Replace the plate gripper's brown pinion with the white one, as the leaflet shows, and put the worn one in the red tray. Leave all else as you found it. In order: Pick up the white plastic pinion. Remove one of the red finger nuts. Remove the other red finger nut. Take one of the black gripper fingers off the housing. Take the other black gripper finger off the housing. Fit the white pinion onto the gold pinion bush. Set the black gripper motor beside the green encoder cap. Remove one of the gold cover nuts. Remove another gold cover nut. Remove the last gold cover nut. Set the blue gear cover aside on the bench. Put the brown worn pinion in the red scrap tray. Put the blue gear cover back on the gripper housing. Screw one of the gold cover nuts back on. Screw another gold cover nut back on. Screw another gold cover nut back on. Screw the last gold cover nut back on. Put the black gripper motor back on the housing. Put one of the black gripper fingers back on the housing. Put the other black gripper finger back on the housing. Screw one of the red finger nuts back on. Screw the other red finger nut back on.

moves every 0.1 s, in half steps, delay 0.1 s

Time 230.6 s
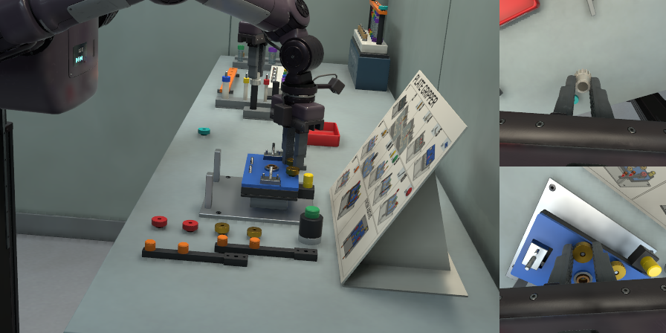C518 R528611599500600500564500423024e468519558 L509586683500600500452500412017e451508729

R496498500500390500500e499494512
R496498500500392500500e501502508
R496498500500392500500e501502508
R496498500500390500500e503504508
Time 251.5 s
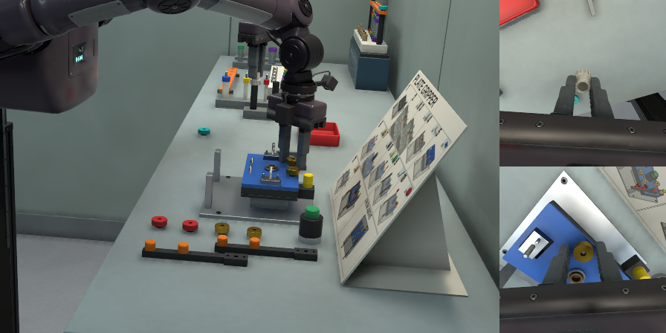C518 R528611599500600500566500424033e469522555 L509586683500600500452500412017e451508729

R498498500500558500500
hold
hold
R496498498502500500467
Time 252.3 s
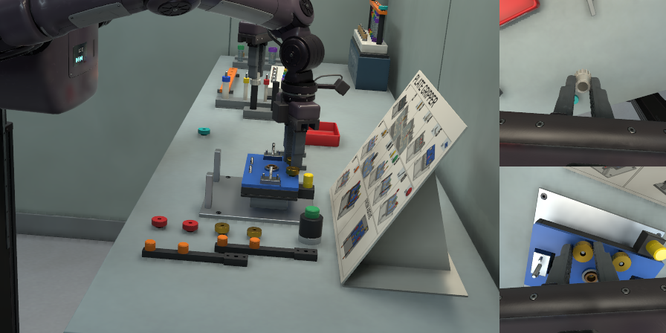C518 R528611599500600500534500406024e469523555 L509586683500600500452500412017e451508729

hold
hold
R496500500500470500500
R496500500500426500500e495482514
R496500500500398500500
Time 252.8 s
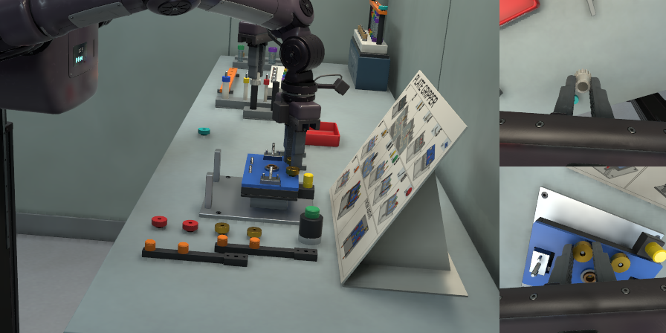C518 R528611599500600500543500410024e469522555 L509586683500600500452500412017e451508729

R496500500500392500500
R496500500500390498500
R496500500500390498500
R496500500500392500500e497492512
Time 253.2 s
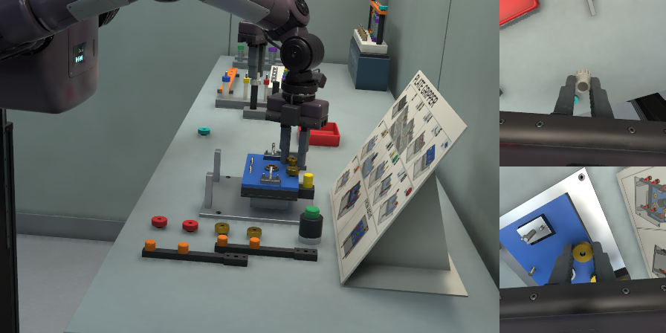C518 R528611599500600500595500468024e467517558 L509586683500600500452500412017e451508729

R494500500500392500500e501500508
R494500500500390500500e502502506
R494500500500390500500e502504506
R494500500500390500500e504510502
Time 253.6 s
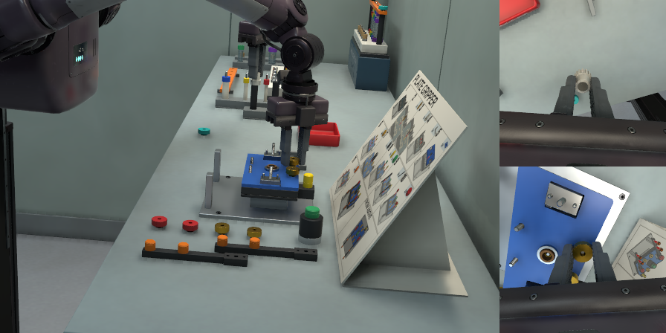C518 R528611599500600500587500548024e466515559 L509586683500600500452500412017e451508729

R494500500500392500500
R494500500500392500500e500500506
R494500500500390500500e502506502
R494500500502390500500e504508500
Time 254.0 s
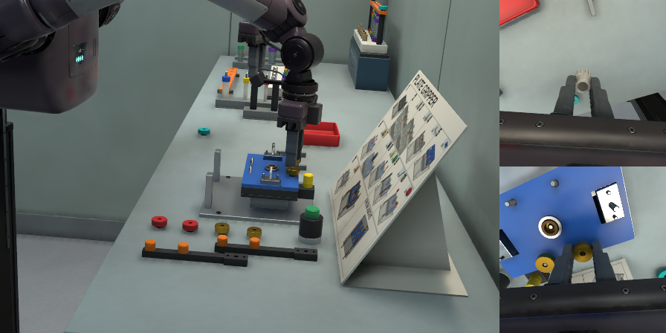C518 R528611599500600500523500597024e466514560 L509586683500600500452500412017e451508729

R494500498502392500500e504506502
R494500498500392500500e504508504
R494500498500390500500e504508504
R494500498500390500500e502502506
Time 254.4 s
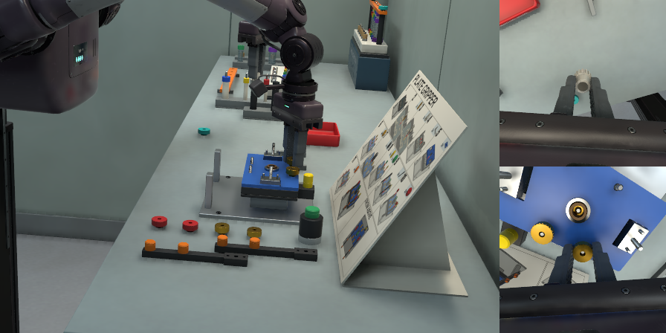C518 R528610599500600500443500582024e466515559 L509586683500600500452500412017e451508729

R494500498500392500500e503504508
R494498498500392500500e504506506
R494498498500392500500e504506506
R494498498500390500500
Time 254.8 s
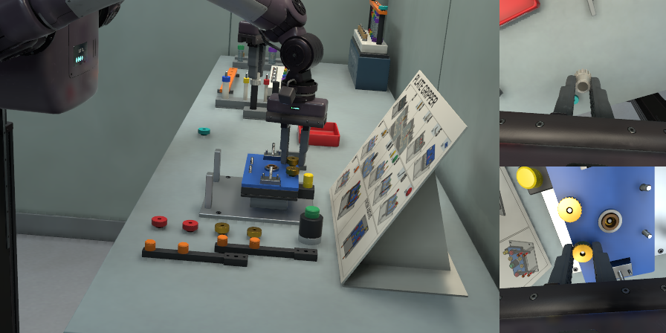C518 R528610599500600500401500513023e466514559 L509586683500600500452500412017e451508729

R494498498500392500500
R494498498500420500500
R496498498500464500500
hold
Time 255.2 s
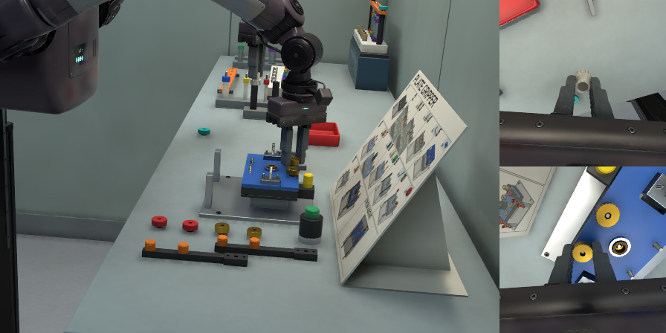C518 R528610599500600501418500442023e465511561 L509586683500600500452500412017e451508729

hold
R496500498500500500515
R496500498500500500510
hold
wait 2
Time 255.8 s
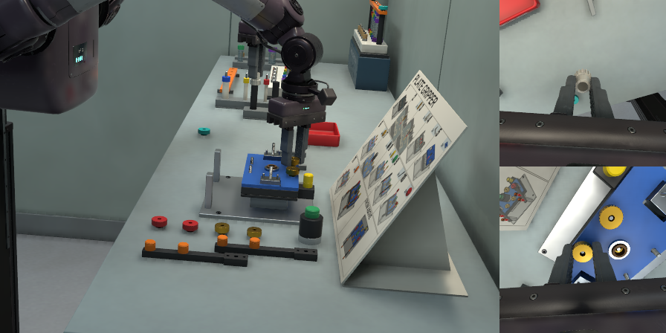C518 R528610599500600501421500439023e465511562 L509586683500600500452500412017e451508729

R496498498
R498498498500512500500
R498498498500552500500
R498498498500590500500
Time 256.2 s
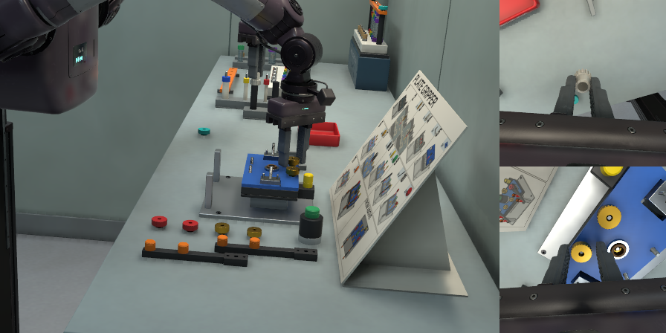C518 R528611599500600501419500442033e465511562 L509586683500600500452500412017e451508729

R498498498500606500500
R496498498500610500500
R496498500500608500500
R498498498500608500500
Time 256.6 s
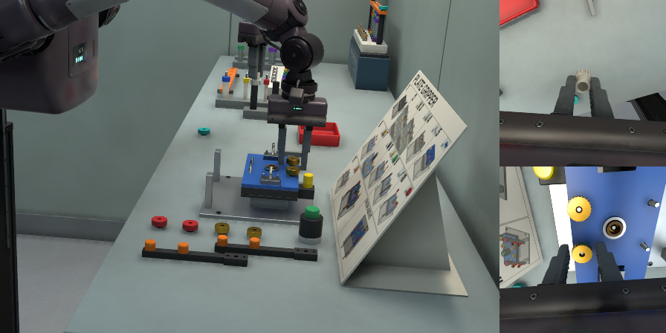C518 R528610599500600501401500513033e467517558 L509586683500600500452500412017e451508729

R498500498498608500500
R496500498498610500500e508522501
R496500500500608500500e504510502
R498498498500608500500e502506504
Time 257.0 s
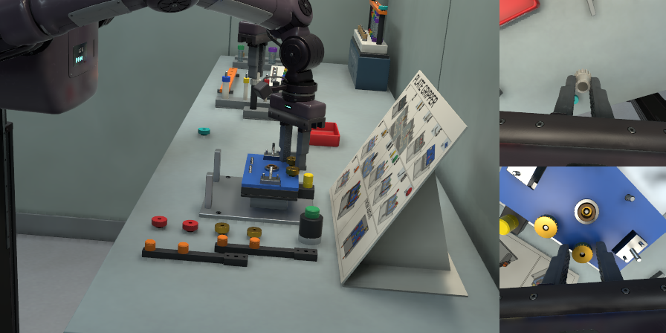C518 R528611599500600500444500583033e469522556 L509586683500600500452500412017e451508729

R498498498500608500500e502506504
R496498498500608500500e502504504
R496498498500610500500e502504504
R496498500500610500500e502502506
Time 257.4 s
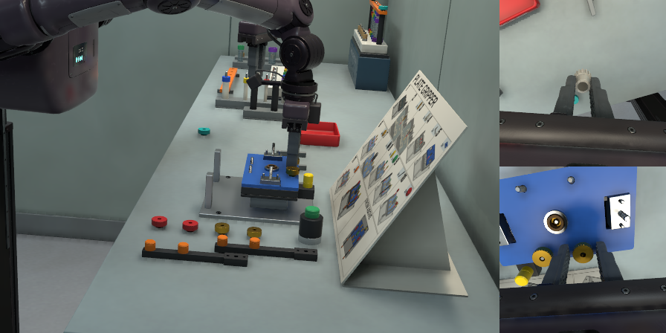C518 R528610599500600500523500597033e469522555 L509586683500600500452500412017e451508729

R496500500500608500500e501500508
R498500498500608500500e502504506
R498498498500608500500e503506508
R498498498500610500500e502502506
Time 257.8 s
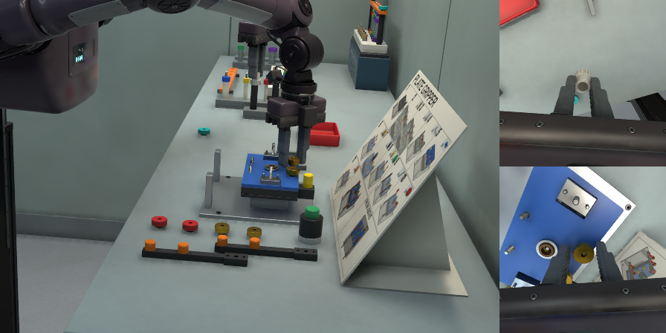C518 R528611599500600500587500548033e469522555 L509586683500600500452500412017e451508729

R496498500500610500500e502502506
R496498498500608500500e502504506
R496500498500608500500e502502506
R496498498500608500500e502502506
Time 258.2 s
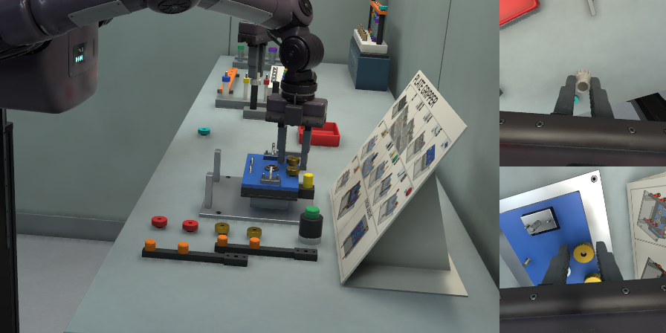C518 R528610599500600500595500468033e469522555 L509586683500600500452500412017e451508729

R496498498500610500500e504506506
R498498498500610500500e502506506
R498500498502608500500e502506502
R496500500500598500500e502506504
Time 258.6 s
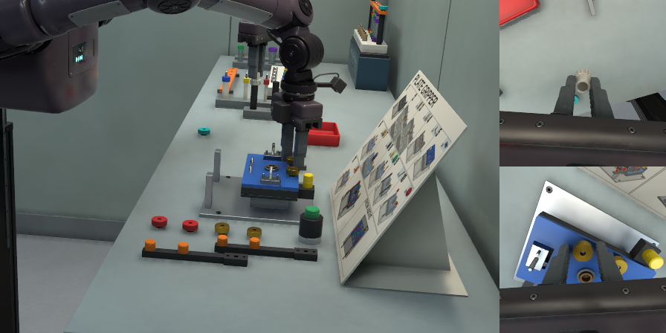C518 R528610599500600500539500408033e469522555 L509586683500600500452500412017e451508729

R496498498500558500500
R496498498500518500500
hold
hold
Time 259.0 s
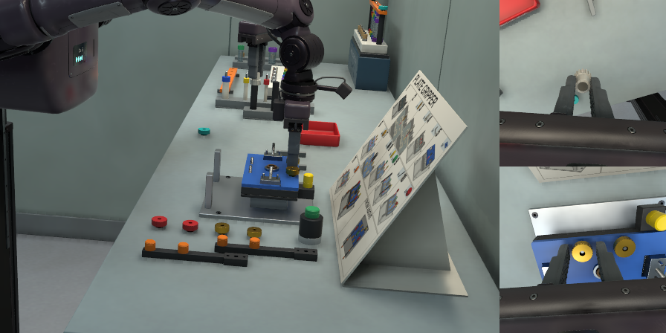C518 R528610599500600500494500400033e469523555 L509586683500600500452500412017e451508729

R496500500500500500467
hold
hold
R498498498
hold
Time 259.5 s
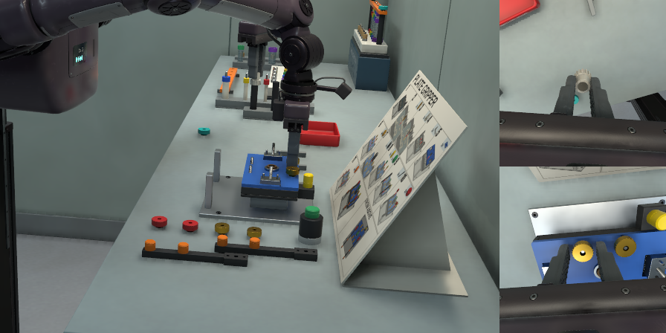C518 R528611599500600500494500400029e469523555 L509586683500600500452500412017e451508729

hold
R498498498500490500500
R498498498500450500500
R498500498502410500500e495480514
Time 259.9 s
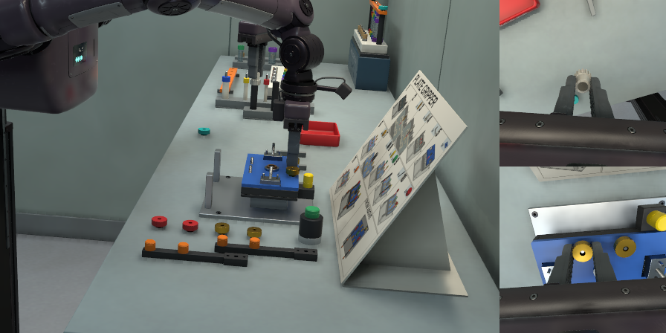C518 R528611599500600500497500400024e469523556 L509586683500600500452500412017e451508729

R498500500500392500500
R498500500500390498500
R498500500500390498500
R498498500500390500500
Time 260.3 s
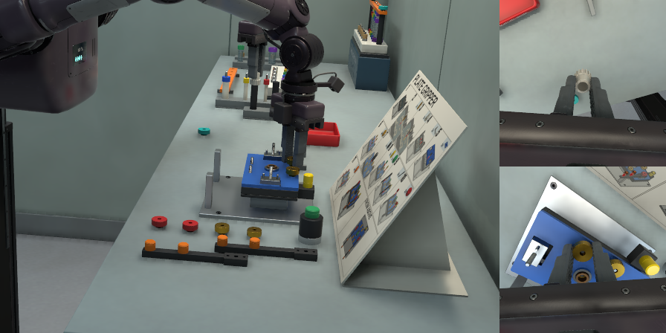C518 R528610599500600500566500425024e467518558 L509586683500600500452500412017e452508729

R496498500500392500500e497494512
R496498502500392500500e502506504
R496498502500390500500e504506504
R496498502502390500500
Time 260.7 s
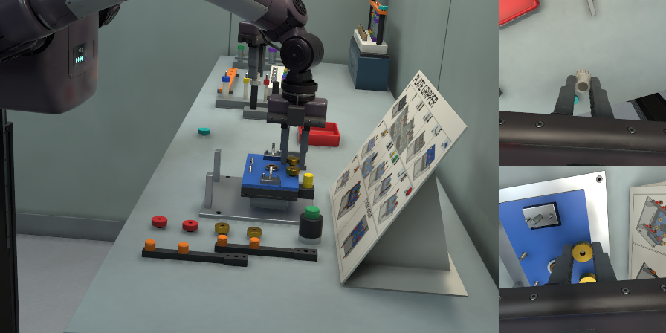C518 R528610598500600500600500498024e466515559 L509586683500600500452500412017e451508729

R494498502500392500500e502502506
R494498502500392500500e504510500
R494498502502392500500e504508500
R494498502502390500500e504508502
